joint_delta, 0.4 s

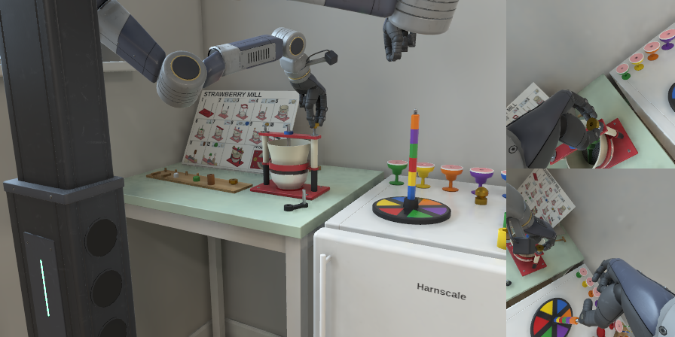R joints 67 78 -68 86 83 -74 -11, 544 -340 1204, 0 0 -100, 91 43 0, 21, tips 16 22 106, 17 72 108, 6 43 74, -10 40 66, -21 39 60. L joints -62 54 45 59 -51 -66 25, 570 -132 1054, 2 -1 -100, -100 2 -2, 18, tips 15 -29 124, 23 -61 125, 7 -64 125, -10 -43 55, -22 -42 51. Torso joints 752. Base. Camera -564 -655 1218, 82 53 -23, 53 -85 -3

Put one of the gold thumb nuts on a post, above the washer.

R501500500501500500501501i500501500m500500500r500500500l500500499 L500488500493503513510485t501487496i499505498m500509496r500501500l501500500 B500500500
